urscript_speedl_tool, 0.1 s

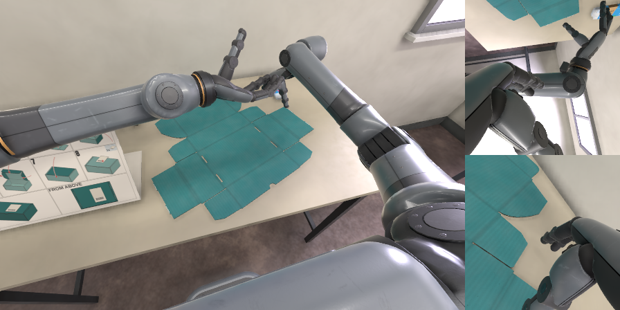R 162 491 637, 8 99 -10, -60 13 79, 96, tips 17 -13 122, 29 106 123, 6 107 125, -18 107 121. L 52 229 428, 60 -43 68, -59 -80 2, 96, tips 17 13 122, 29 -106 123, 6 -107 125, -18 -107 121. Base. Head -17 53. Camera 1366, 0 80 60, 100 0 0

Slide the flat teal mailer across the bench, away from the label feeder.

speedl(in_tool([0.000, 0.000, 0.000, 0.00, 0.00, 0.00]), a=5) # right
rq_move(0) # right
set_thumb([0.000, 0.000, 0.000]) # right
set_index([0.000, 0.000, 0.000]) # right
set_middle([0.000, 0.000, 0.000]) # right
set_ring([0.000, 0.000, 0.000]) # right
speedl(in_tool([0.074, 0.063, 0.016, -0.82, 1.33, -1.92]), a=5) # left
rq_move(0) # left
set_thumb([0.000, 0.000, 0.000]) # left
set_index([0.000, 0.000, 0.000]) # left
set_middle([0.000, 0.000, 0.000]) # left
set_ring([0.000, 0.000, 0.000]) # left
set_base([0.000, 0.000, 0.00])
set_head([0.00, 0.00])
